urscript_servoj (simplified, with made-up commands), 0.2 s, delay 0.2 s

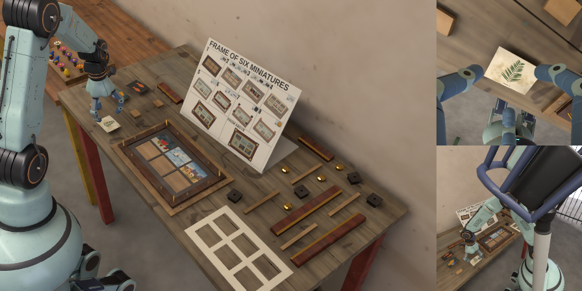R joints -22 16 115 -5 39 128, 377 162 67, 0 1 -100, -21 -98 -1, 68, tips 0 -42 147, 36 21 147, -37 21 146. Torso joints 220. Base. Camera -368 -891 1075, 58 43 -69, 61 -80 1
servoj([-0.3874, 0.2879, 2.0151, -0.0956, 0.6780, 2.2405])
rq_move(133)
set_thumb([0.000, -0.042, 0.147])
set_index([0.036, 0.021, 0.147])
set_middle([-0.037, 0.021, 0.146])
set_torso([0.220])
set_base([0.000, 0.000, 0.0000])

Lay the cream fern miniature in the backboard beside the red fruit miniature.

servoj([-0.3789, 0.3445, 2.0337, -0.1018, 0.6014, 2.2331])
set_index([0.037, 0.021, 0.147])
set_middle([-0.036, 0.021, 0.146])
set_base([0.000, 0.000, -0.0001])
